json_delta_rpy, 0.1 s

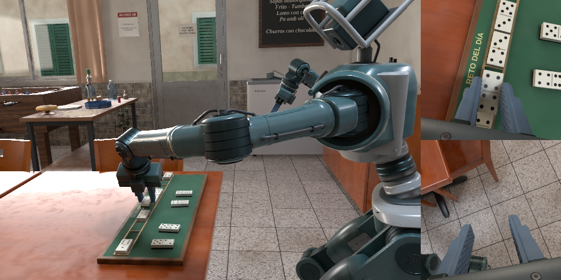R 368 -276 946, 48 11 -87, 21 -98 0, 44. L 549 309 804, 19 -46 -87, -93 -37 -1, 24. Base. Camera -29 1059 1187, 43 -87 -23, -90 -44 -3

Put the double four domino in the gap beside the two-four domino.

{"left": {"position": {"x": 0.7, "y": -2.8, "z": -2.0}, "grip": 0.13}}
